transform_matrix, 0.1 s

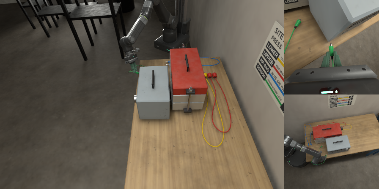R 717 132 971, 22 47 -85, 92 18 34, 12. Base. Camera 1393 907 1800, -46 -50 -73, -65 75 -10
matrix: -0.310 0.924 0.225 0.717 0.864 0.176 0.471 0.132 0.396 0.340 -0.853 0.971; gripper: 0.012
base: 0.000 0.000 0.000

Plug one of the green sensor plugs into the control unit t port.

matrix: -0.514 0.815 0.268 0.774 0.783 0.318 0.534 0.122 0.350 0.484 -0.802 0.963; gripper: 0.000
